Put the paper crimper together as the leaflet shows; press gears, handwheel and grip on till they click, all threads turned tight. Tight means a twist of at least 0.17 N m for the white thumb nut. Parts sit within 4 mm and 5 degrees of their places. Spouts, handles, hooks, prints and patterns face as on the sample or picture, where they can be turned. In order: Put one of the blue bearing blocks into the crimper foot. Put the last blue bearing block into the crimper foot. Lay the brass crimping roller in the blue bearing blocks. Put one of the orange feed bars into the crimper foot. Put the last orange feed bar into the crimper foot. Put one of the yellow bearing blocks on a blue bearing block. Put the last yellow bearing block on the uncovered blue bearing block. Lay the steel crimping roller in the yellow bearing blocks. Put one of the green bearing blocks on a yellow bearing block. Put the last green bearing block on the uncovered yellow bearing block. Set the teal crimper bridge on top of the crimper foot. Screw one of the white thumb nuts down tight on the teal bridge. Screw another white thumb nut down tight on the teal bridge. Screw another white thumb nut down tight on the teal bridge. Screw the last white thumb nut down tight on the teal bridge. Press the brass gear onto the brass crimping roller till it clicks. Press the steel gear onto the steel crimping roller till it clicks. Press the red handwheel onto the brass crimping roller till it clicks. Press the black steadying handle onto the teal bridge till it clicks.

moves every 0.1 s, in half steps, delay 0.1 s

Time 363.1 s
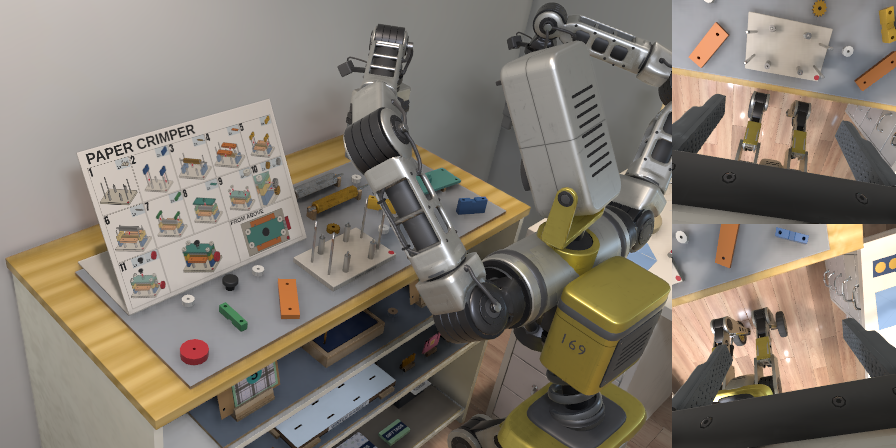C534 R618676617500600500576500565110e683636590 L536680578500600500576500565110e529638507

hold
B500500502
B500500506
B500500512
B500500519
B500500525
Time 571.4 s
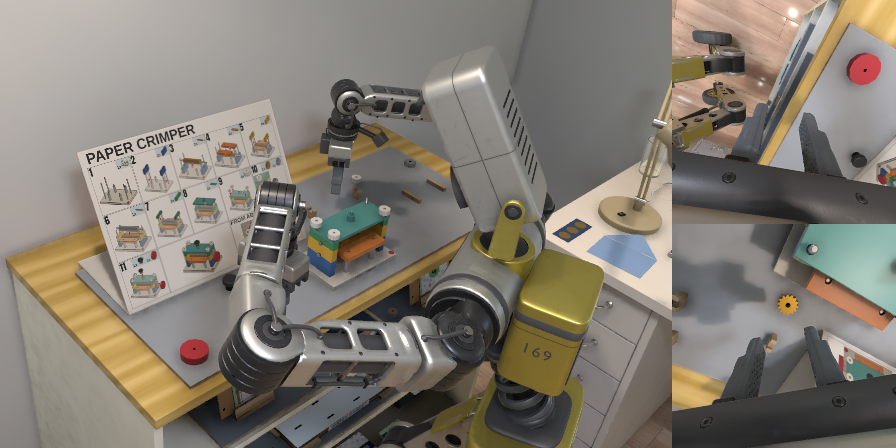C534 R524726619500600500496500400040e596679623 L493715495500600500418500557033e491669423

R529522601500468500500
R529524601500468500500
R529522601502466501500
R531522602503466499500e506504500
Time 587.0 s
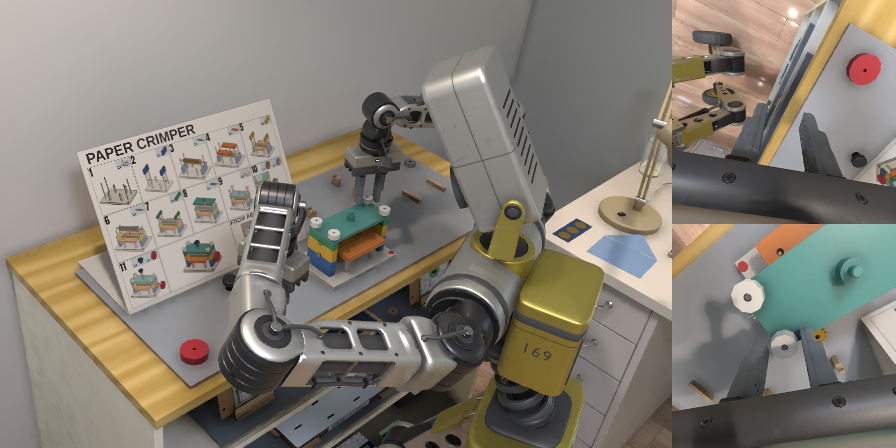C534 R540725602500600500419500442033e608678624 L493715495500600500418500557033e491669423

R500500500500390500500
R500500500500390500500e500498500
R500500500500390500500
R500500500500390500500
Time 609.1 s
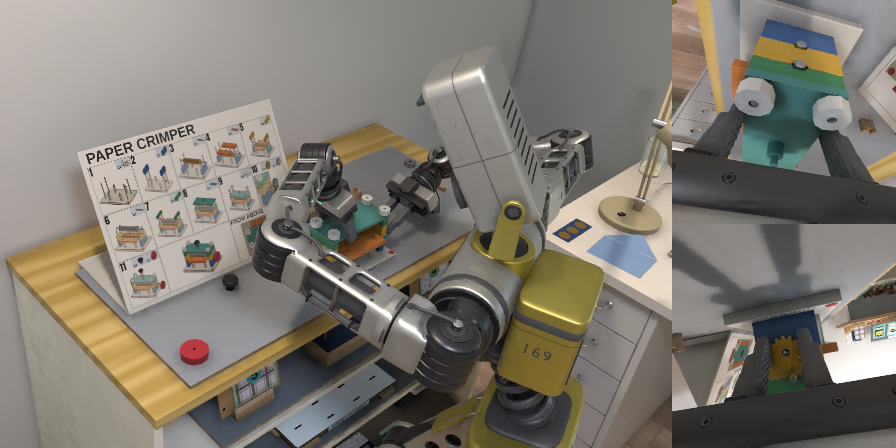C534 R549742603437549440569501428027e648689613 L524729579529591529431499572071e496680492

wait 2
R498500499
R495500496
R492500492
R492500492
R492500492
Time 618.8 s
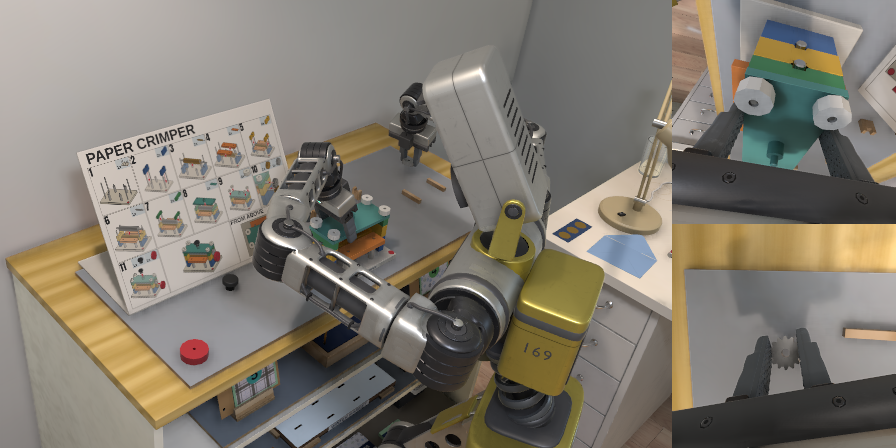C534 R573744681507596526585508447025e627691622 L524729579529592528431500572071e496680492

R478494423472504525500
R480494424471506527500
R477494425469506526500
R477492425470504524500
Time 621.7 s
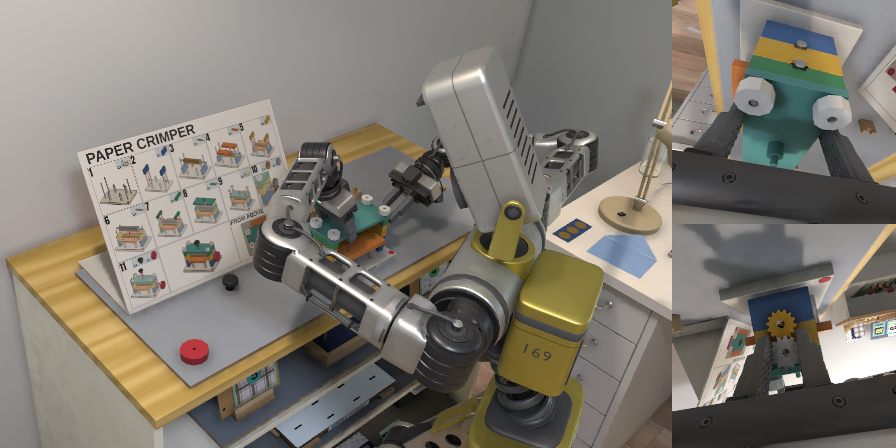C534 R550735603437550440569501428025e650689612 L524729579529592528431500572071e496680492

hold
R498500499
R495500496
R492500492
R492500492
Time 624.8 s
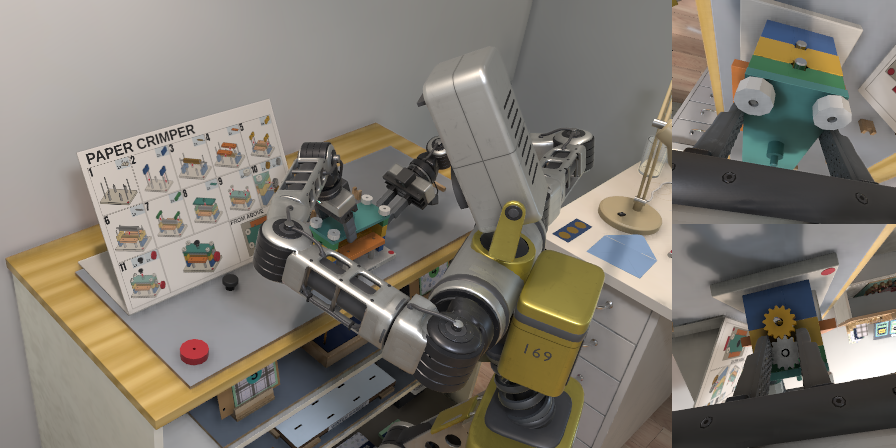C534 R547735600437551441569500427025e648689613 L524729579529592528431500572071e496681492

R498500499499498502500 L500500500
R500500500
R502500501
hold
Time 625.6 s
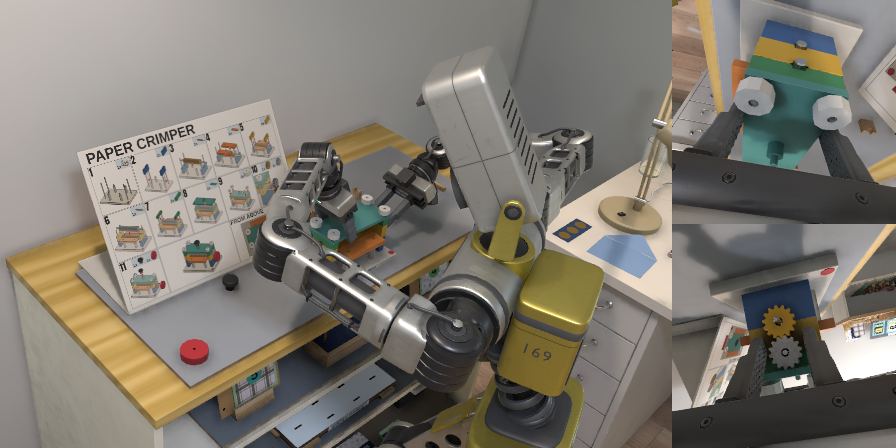C534 R548734601438550440569500428037e649689612 L524729579529591528431500572086e496681492

R518470519 L501486498500500500500
R509452510e511504494 L498470495
R497440497500500500530 L494456489498498499500
R481438479501502498500 L486454470496494500500
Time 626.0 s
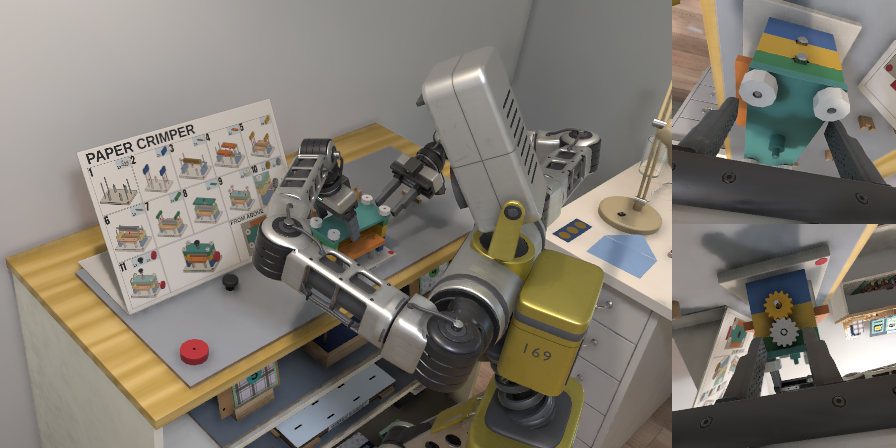C534 R550726603437550440569500428037e651689611 L524725578529592528431500572086e496677491

R466446462502504496500 L479462452496490500500
R450462444502506494500 L472478434493488501500
R437478434502506494500 L466492421491486501500
R433488428504508495500 L462498410489484500500e471482418
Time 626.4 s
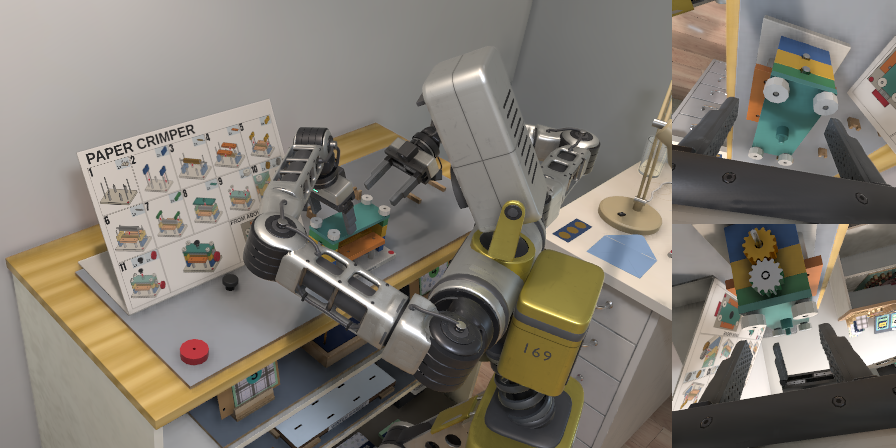C534 R541716594437553443567499426067e646689614 L519718566526593526425502566086e490673479

R433492426504508495500 L459498402489482500500
R435498427502508494500 L458498400488480502500
R434502429502508494500 L456500399488480502500
R433504428502510494500 L456500399488482502500
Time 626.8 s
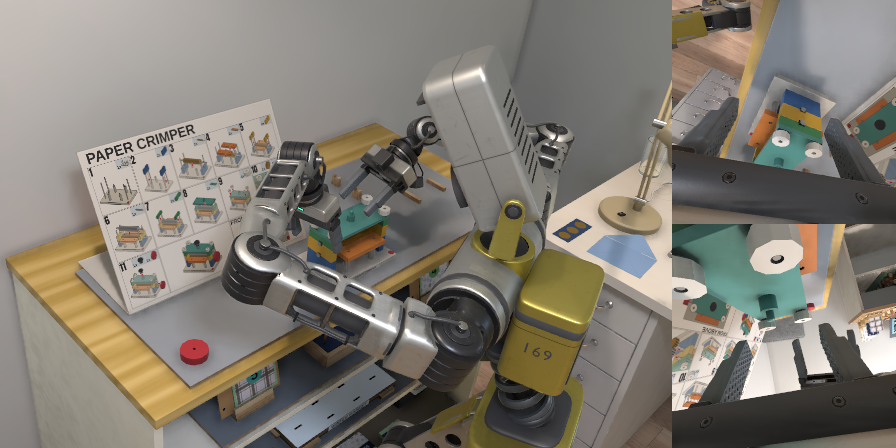C534 R527715578437557448563499422067e630690621 L510717545522595523416506555086e486670459

R431508427502510494500e394500525 L456498399488482502500
R431512427503510493500e386494517 L458498400488480502500
R433514428505510493500e380494506 L458498400488480502500
R433518426504510495500e380496495 L456498399490480502500
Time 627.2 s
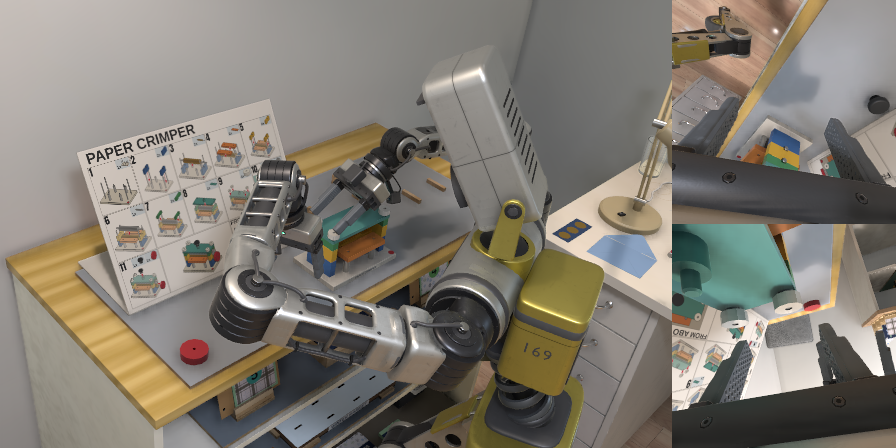C534 R512717562436561454557498418067e605690625 L500717523518597518409509541086e486671439

R432522426502510494500e379492484 L456498399490482502500
R431524427502510494500e378496470 L456498399490482504500
R431524427504510495500 L458498400490480504500e531506422
R431524427504510495500 L458500400490480502500
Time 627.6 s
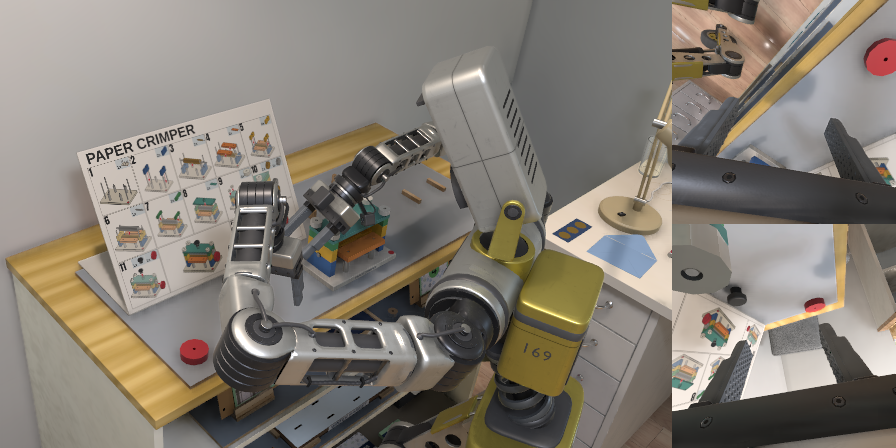C534 R495723543436566461551498414067e578689619 L490717498512598513403509524086e492673420

R432524426502510494500 L456498399490480502500
R431526427503510493500 L456500399491480505500
R431524427504510495500 L456498399491480505500
R432524426504510495500 L458498398491480505500
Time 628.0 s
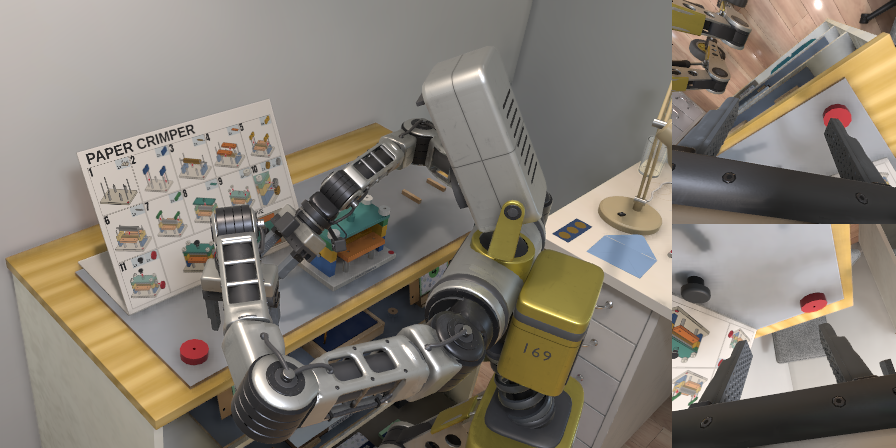C534 R479728527436569467545498410067e556691604 L480716475508599509401507509086e500677405

R431526427504510495500e425502414 L458498400491480505500
R431524427504510495500 L456498399491480505500e540516456
R432524430504510495500 L456498399491480505500
R441526438502508496500 L458496404493480506500
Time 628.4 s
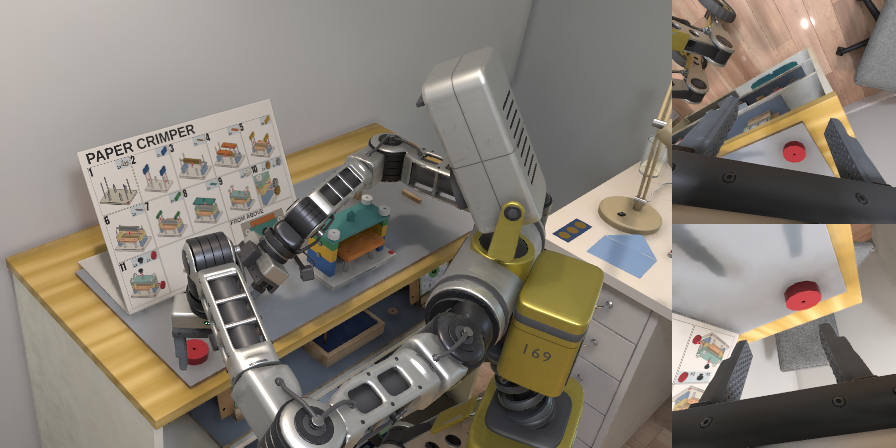C534 R466732512437572473539500408067e541691584 L472716456504600505400504495086e509682395

R452528449502506496500 L460498409493482506500
R469524470501504498500 L470498431494486504500
R488520488 L480500455497490503500
R496512500500502500500 L491498479
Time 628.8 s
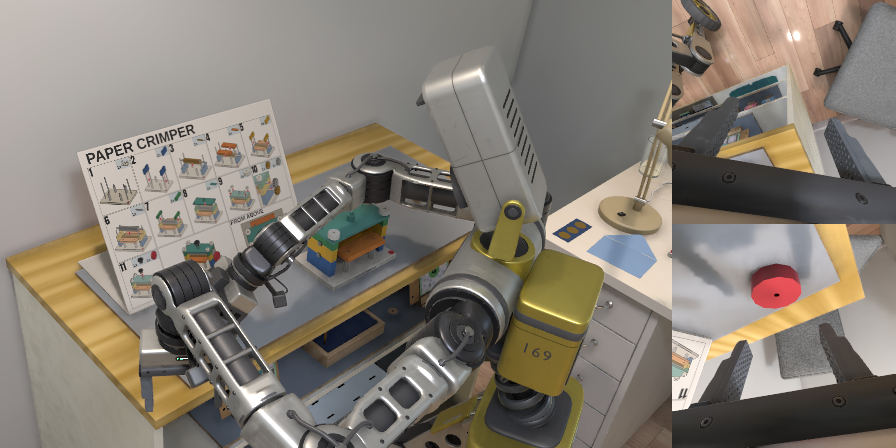C534 R457738503437574476535500406067e536694573 L464716438501600501402501482086e513685391

L498500495
R499500502
L499500502
hold
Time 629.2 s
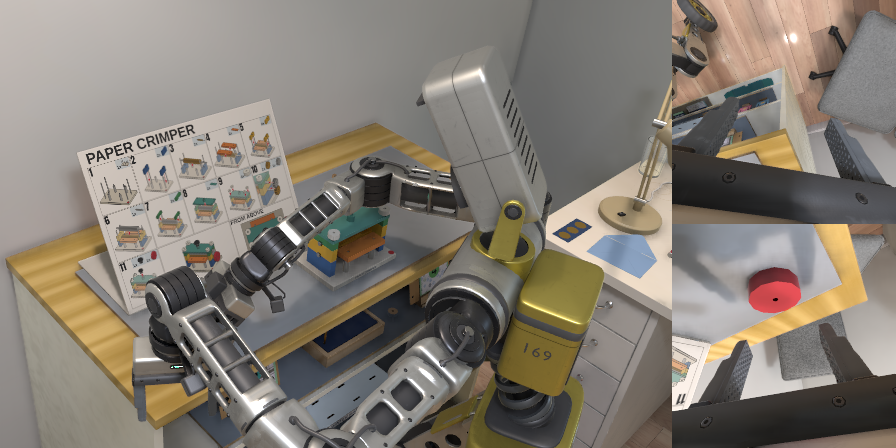C534 R457739503437574477534500406067e536694572 L463716437500600500402500481086e514685391

hold
R502512501
R503524499
R504534500
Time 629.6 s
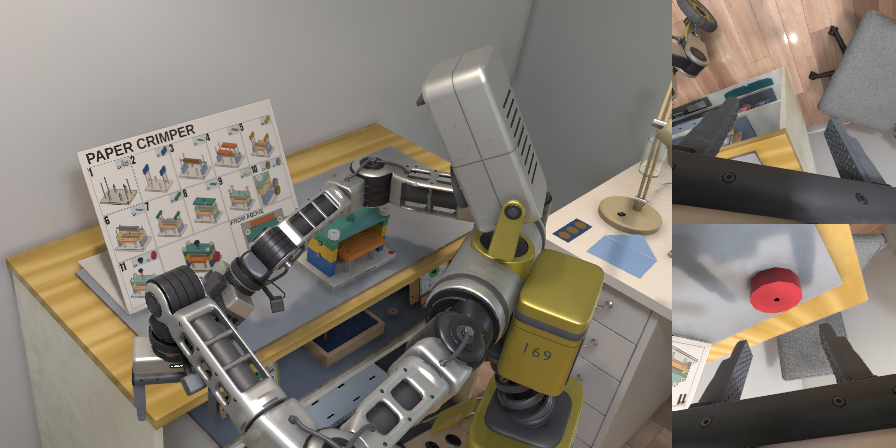C534 R457740503437574477535500406067e536696572 L463715437500600500402500481086e514685391

R504536500
R504534502
R502530501
R500522500
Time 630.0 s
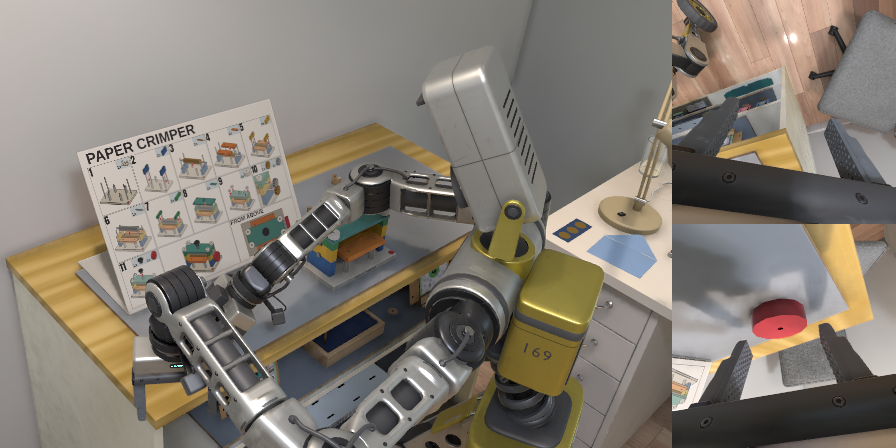C534 R458748503437574477535500406067e537700572 L463715437500600500402500481086e514685391

R500516500
R500508500
hold
hold
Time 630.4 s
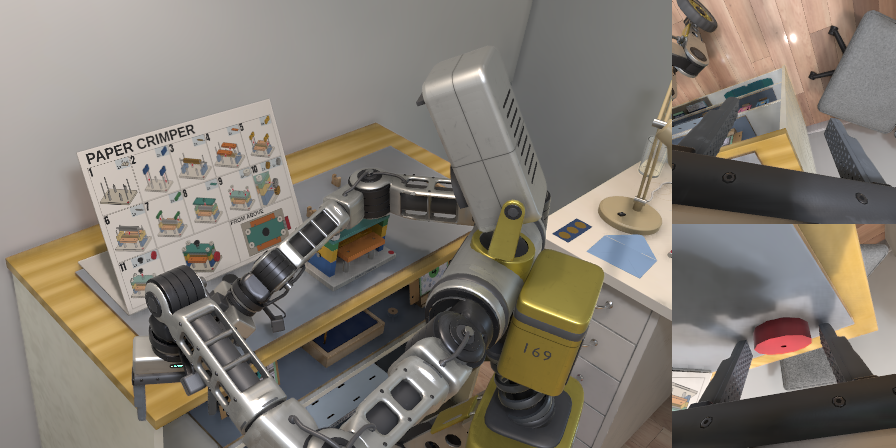C534 R458751503437574477534500406067e537701572 L463715437500600500402500481086e514685391

R500500500500500500460
R500500500500500500460
R500500500500500500460
R500500500500500500490
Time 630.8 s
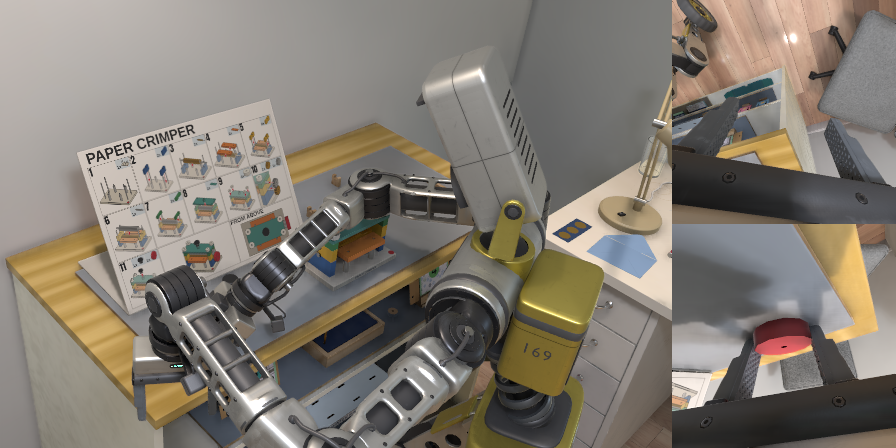C534 R458751503437574477534500406049e537701572 L463715437500600500402500481086e514685391

R500500500500500500490
R500500500500500500490
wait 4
R500490500
R502478501
R509466510494504498500
R517462520488510497500
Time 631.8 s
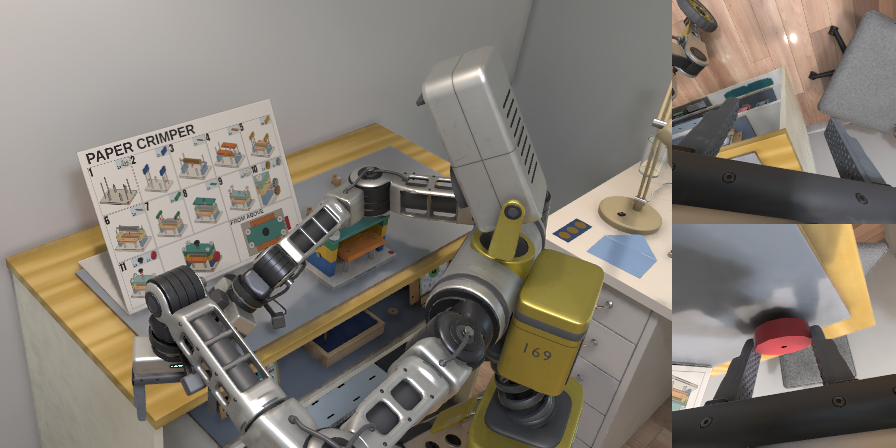C534 R459746504437574477533498406049e537699574 L463715437500600500402500481086e514685391

R528464531483516495500
R537468542478522491500
R541472546474524489500
R543474546474524489500
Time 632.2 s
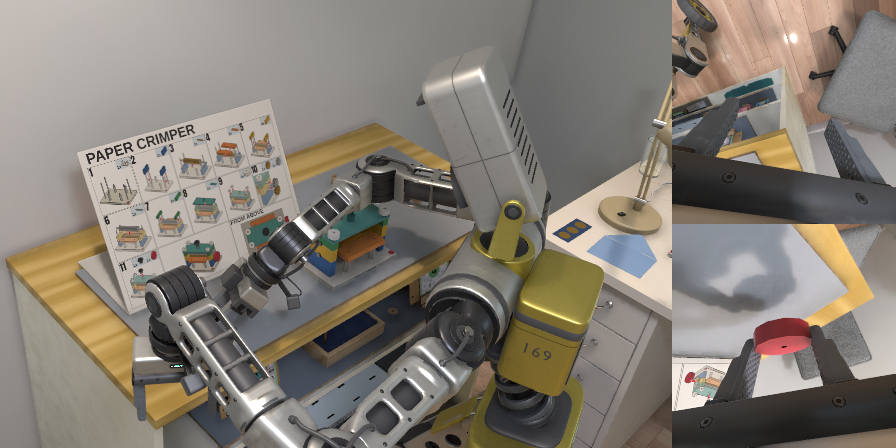C534 R466739512437574474518481403049e542699586 L463715437500600500402500481086e514685391

R543476546476524490500e536500559
R543476546476524490500e538500555
R541474546474524489500e539502551
R541474546474524489500
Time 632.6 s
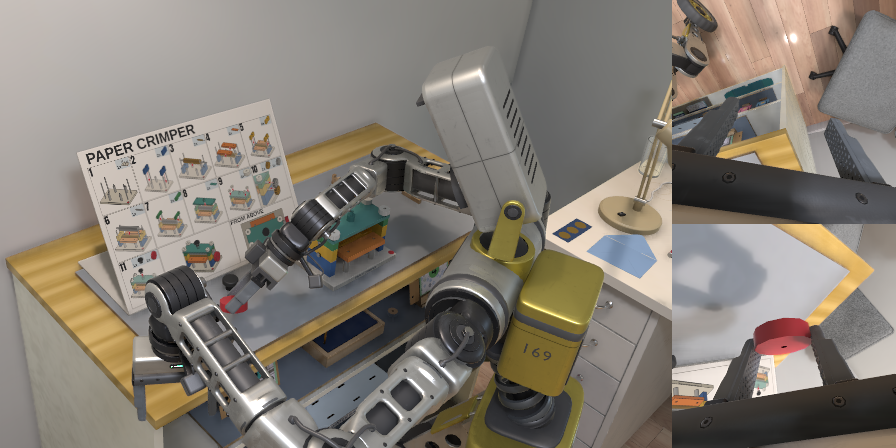C534 R476733522438573471498462407049e551699598 L463715437500600500402500481086e514685391

R543474546474524489500
R543474546475524487500
R541474546475524487500
R541474546475524487500 L501500503
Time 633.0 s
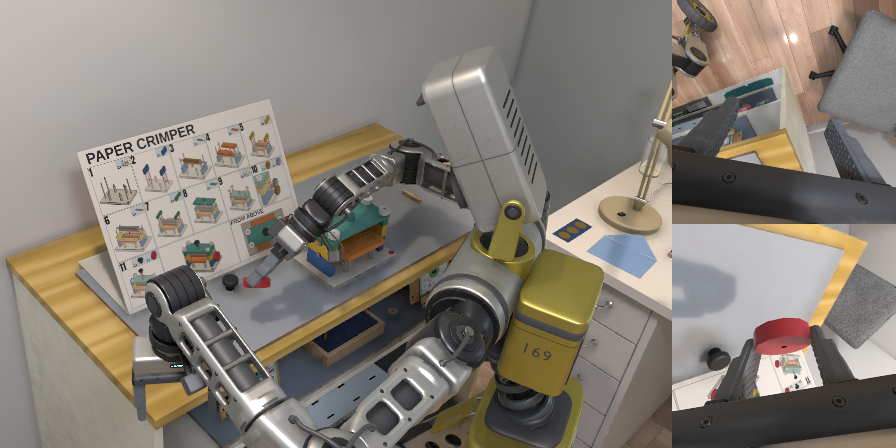C534 R486728533439573469478446419049e561700608 L463715437500600500402500481086e514685391

R543474546475524487500 L506500516500504500500
R543474546475522487500e554492536 L515500532501508498500
R543476546475522487500 L525502558503512497500
R541474546477524488500 L535502582506516496500
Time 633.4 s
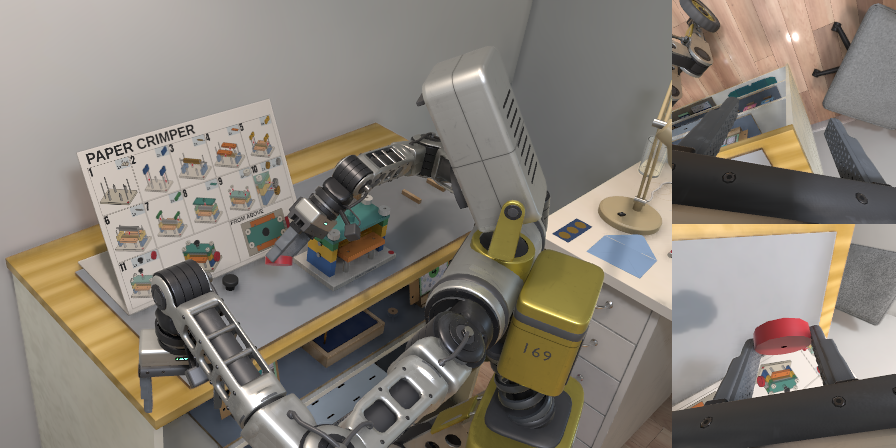C534 R496721544440572465457434438049e573700616 L467716447501600502401502488086e512684392

R541474546478524486500 L542502596507518494500
R543474546476522485500 L542502600507520494500e466474534
R543474546476522485500 L542502600507520494500
R543474546476524485500 L543500598507520494500
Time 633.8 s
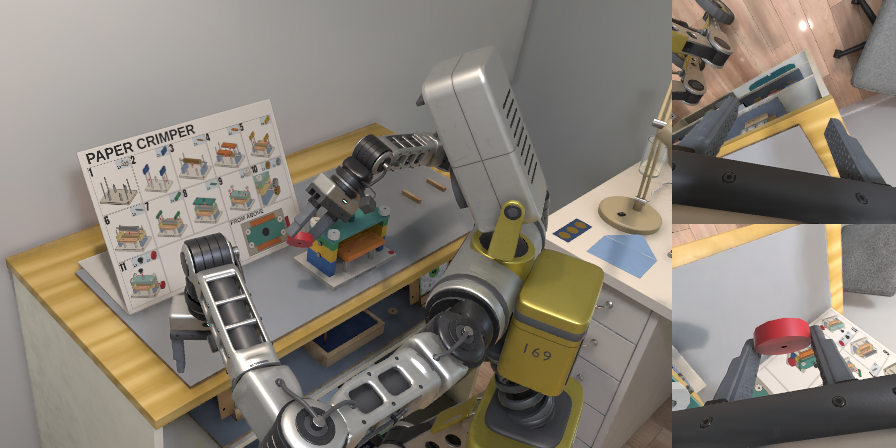C534 R505716553441572463443430457049e587698621 L476716466506600506400505501086e504679400

R541476546476524485500 L543502598509520495500
R541480546476522485500 L542502600509520495500
R541484546476522485500 L542502600509520495500e464474561
R541488546476524485500 L543502598510520496500
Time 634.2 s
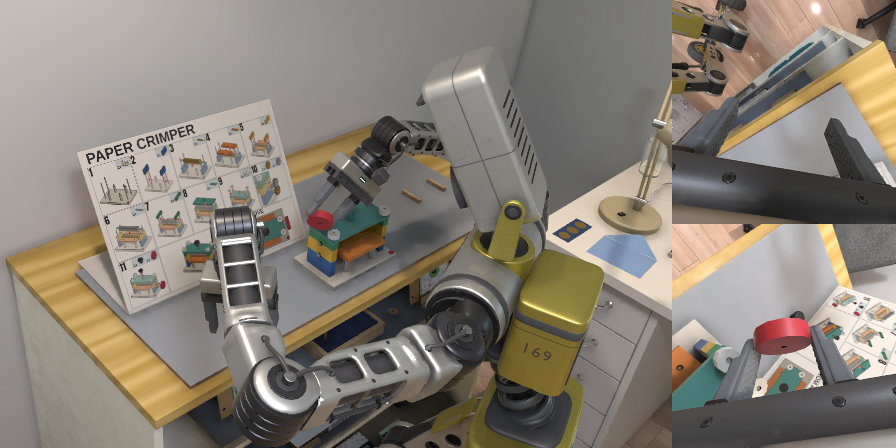C534 R514712563442571460429432481049e602696624 L485717488511599510402509517086e495674413

R543490546476524485500 L543500598510520496500
R543492546476522485500 L543502598509520495500
R541492548478522484500 L542502600510518498500
R540494545478522484500 L542502600510518498500
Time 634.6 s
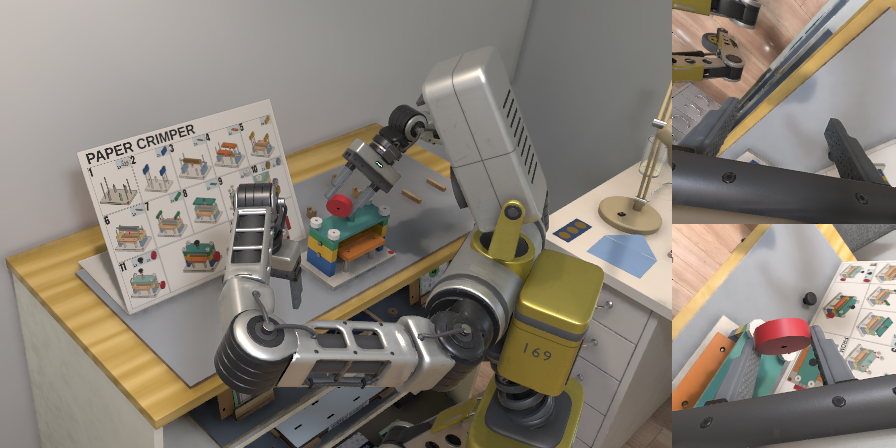C534 R525709575443570458420440509049e618694624 L496717512516598515406510534086e488671430

R540496543478520484500 L543502598510520498500e483490586
R539496542478520486500 L542500600512520497500e489492589
R538498540479520487500 L540500600512520498500e493496588
R536502539482518486500 L541502598512520498500e498502588
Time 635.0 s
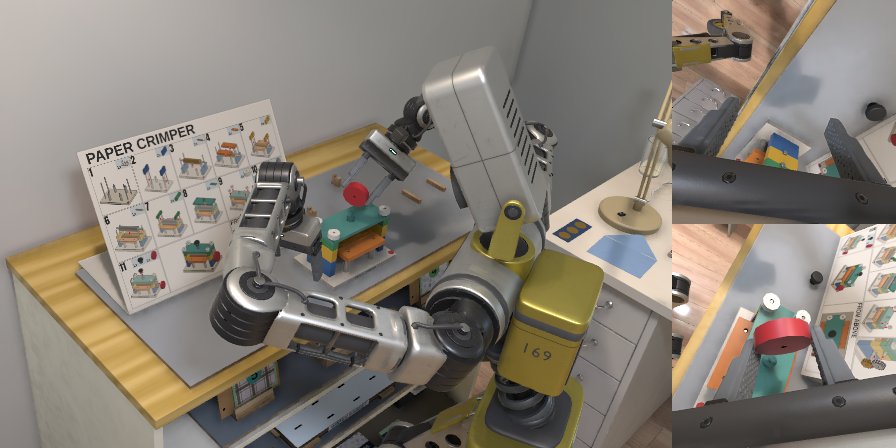C534 R532709583443569456418451529049e632690621 L504717531520596519412509547086e485670449

R537506542480518485500 L543502598512518498500e504504588
R540508543479520483500 L542502600512518498500
R541508546477522482500 L543502598512518498500
R541510546477522482500 L542500596512518498500
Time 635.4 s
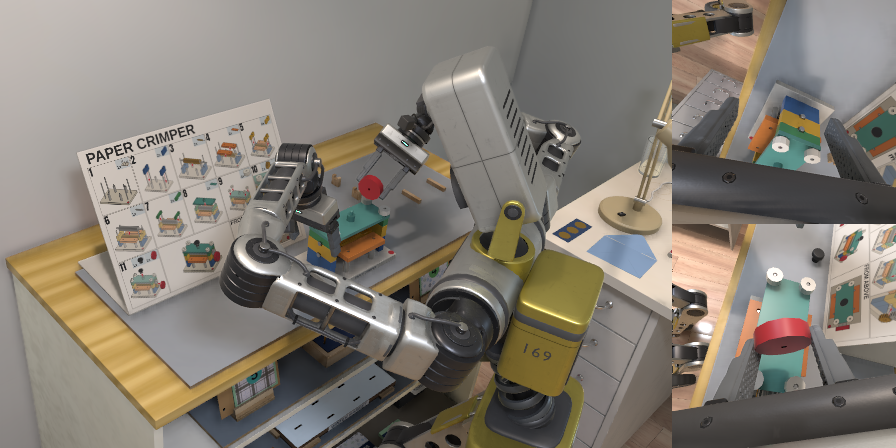C534 R541710592445569453418467548049e642687616 L514718553524594523420506560086e487671470

R541512546477522482500 L539500592512518498500
R541516546479522483500 L537502587511516500500
R539532542480520485500 L531508576509514499500
R535550536482516486500 L526514561509512499500
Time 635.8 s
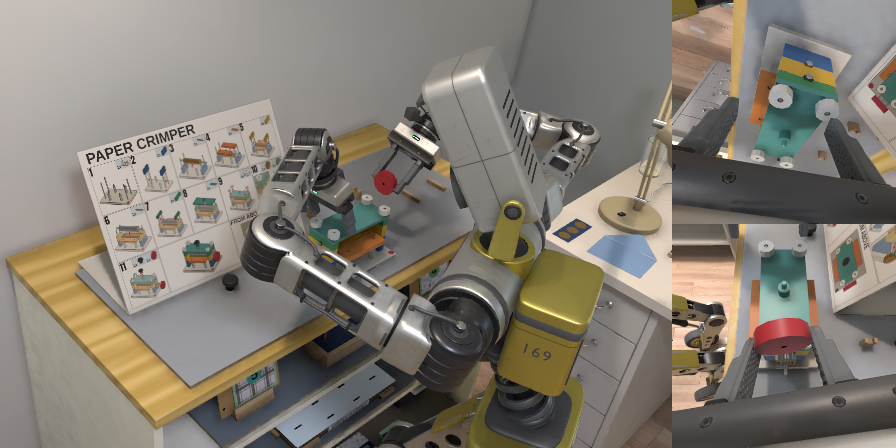C534 R550714602446568451425487564049e649683611 L522718572528592527428502569086e494674487

R528564531486514487500e515496489 L517514542
R524568525489512489500e509498493 L510512524504504500500
R516552518492508492500e503502499 L504508510
R509534510496504494500
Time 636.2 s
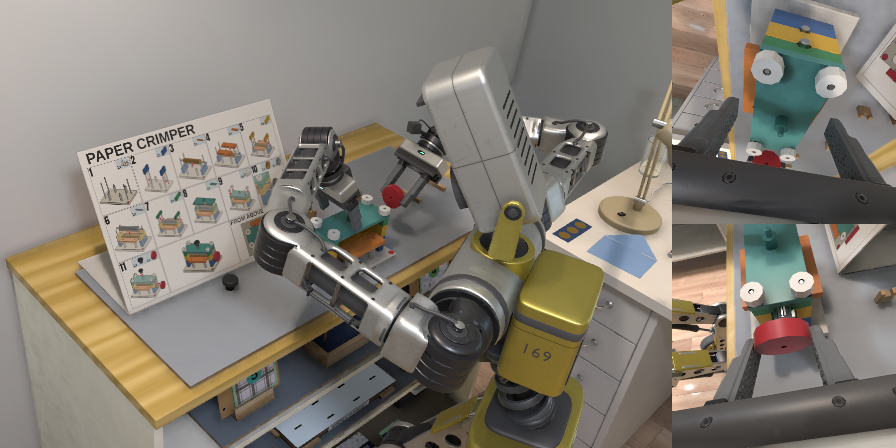C534 R555728608447567449430499572049e651682610 L525721578530591529431500572086e496677492

R503516503499502497500
hold
hold
hold
R498512499 L500508500
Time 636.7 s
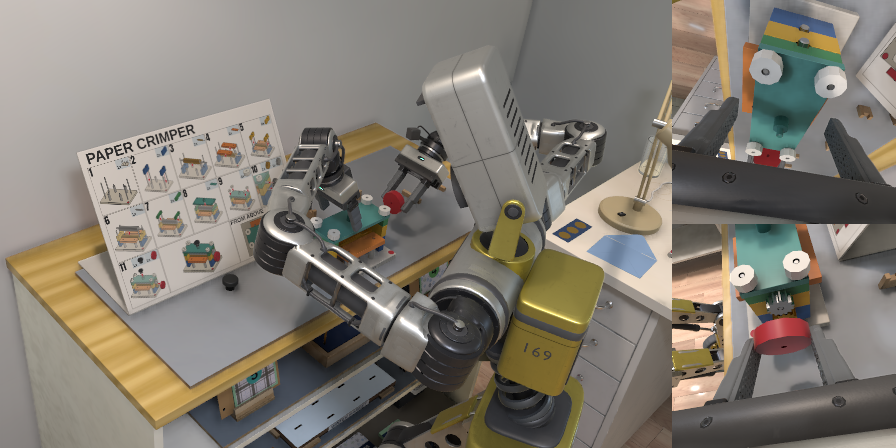C534 R555730608447568449431500572049e651682610 L525721578530591529431500572086e496676492

R496524498 L498518499
R495536496 L497528501
R495540496 L499532502
R495540496 L502530501
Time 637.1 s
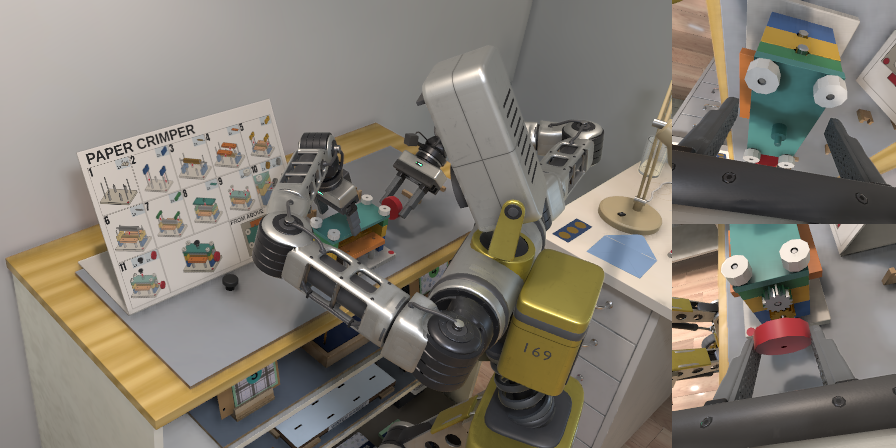C534 R555736607447568449431500572049e650683611 L524725579530591529431500572086e496679492

R493534497 L500524500499500502460
R490520493 L497514501500500500460
R490506492 L500504500500500500460
L500502500498500499490
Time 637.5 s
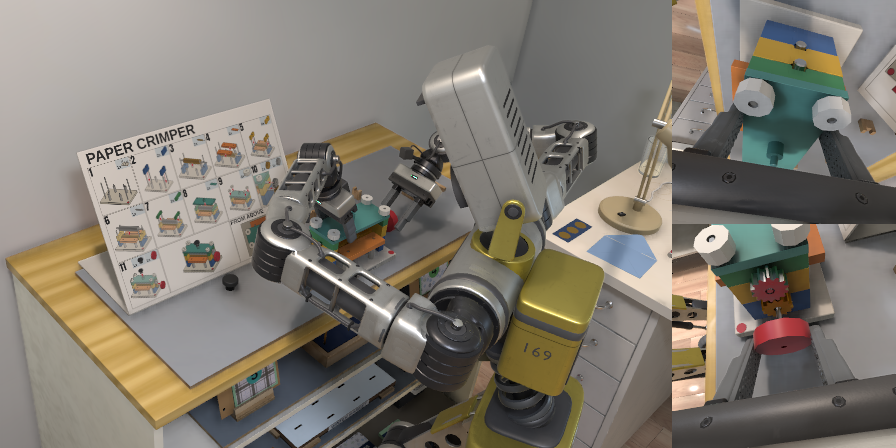C534 R553742606447568449431500572049e648684613 L524729579529591529431499572071e496681492

L500502500498500499490
R500500500 L500502500498500499490
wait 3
R498500499
R495500496
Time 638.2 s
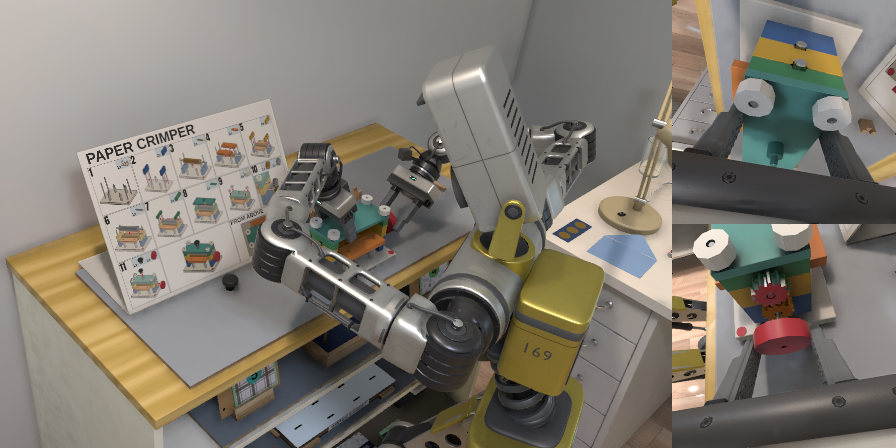C534 R552741606447568449431500572049e648684613 L524729579529591529431499572071e496681492

R494500493
R492500492
R492500494499500502500
R492500494
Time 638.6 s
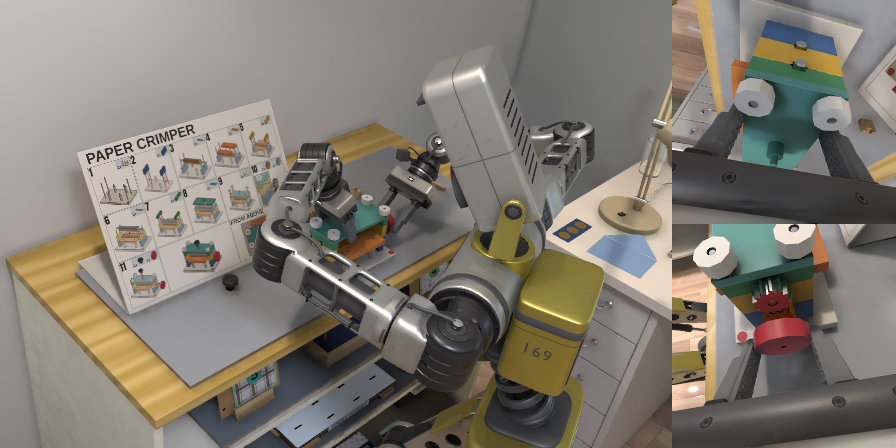C534 R551741604446567449431500572049e647685613 L524729579529591529431499572071e496681492

R494502493
R494500493
R492500494
R492500494
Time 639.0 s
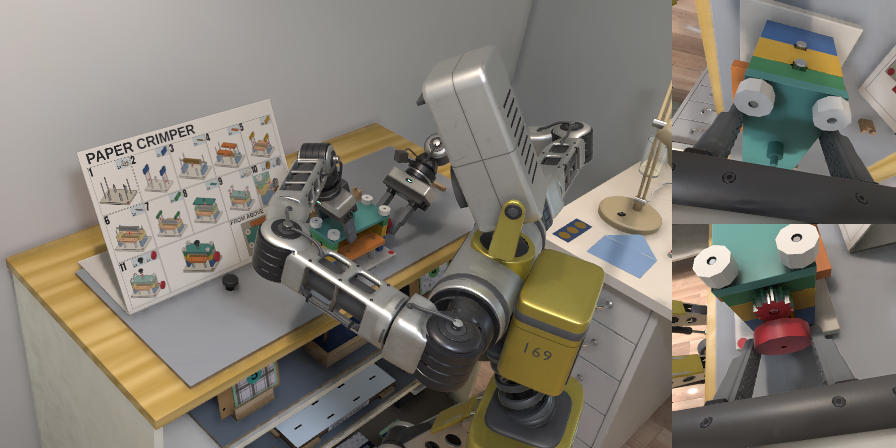C534 R549741603446567449431500572049e646685614 L524729579529591529431499572071e496681492

R493500495
hold
hold
R492500492 L504502502
R489500489 L505502504
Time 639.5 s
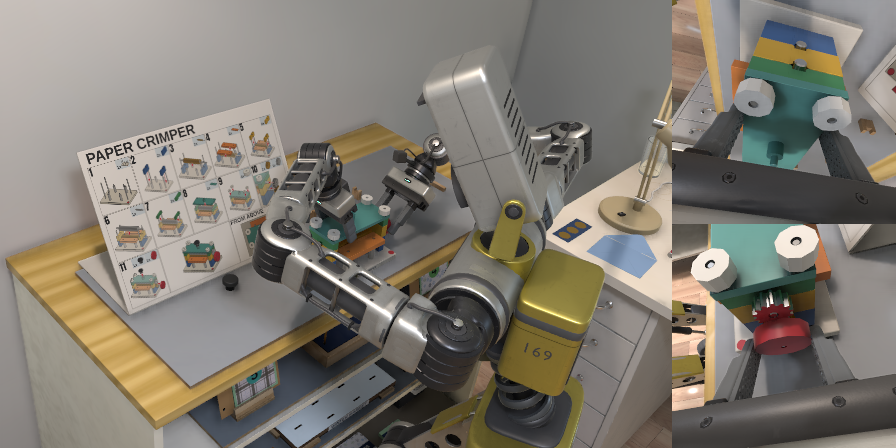C534 R549742603447567449431500572049e646685614 L524729579529591529431499572071e495681492

R488500488 L507502505
R486500487 L508502508
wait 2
R492500492 L505500504
R499500497499500502512 L502500501
R500500500 L500500500
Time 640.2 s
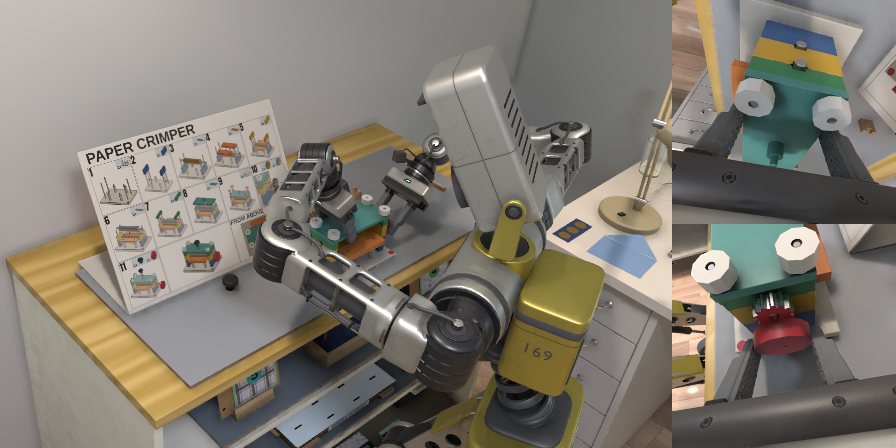C534 R549741603447567449431500572049e646685614 L524729579529591529431499572071e496681492

hold
hold
hold
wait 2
R507498505 L500500500500500500515
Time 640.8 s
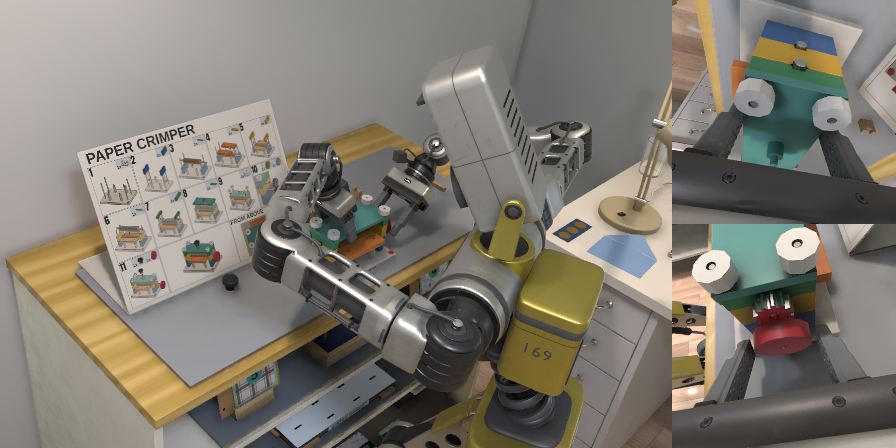C534 R549741603446567449431499572061e646685614 L524729579529591529431499572071e496681492

R512492512
R516482518 L500496500
R518470519 L501488498
R512456512 L500472496
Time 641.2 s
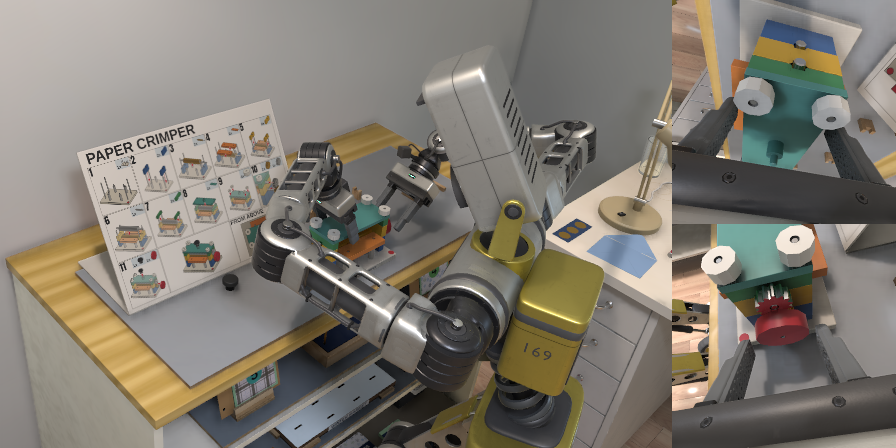C534 R552738606446567449431499572061e649683612 L524728579529591529431499572086e496680492

R501442503503500499500 L496458490
R486432492505498498500 L486454470497500503500
R473430482506496496488 L479460446496500505500
R458438471509496493500 L470474422493500506500e474472439
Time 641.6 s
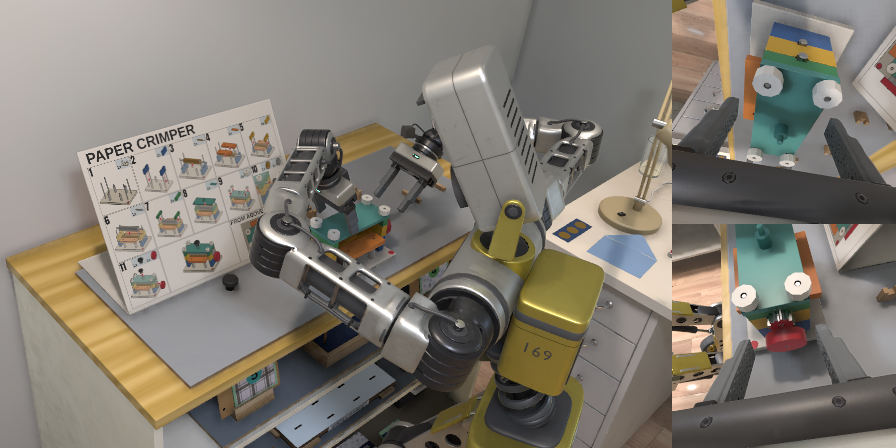C534 R550724604448570451430498571059e648683612 L522719572527592527431499572086e493675486

R448452465512496492500 L463488408492500508500e472472423
R435468459516494492500 L460496400490500509500e473482419
R424482453518494488500 L460498399490500509500e477490416
R420490449519494486500e373536540 L458498398490500509500e482492414
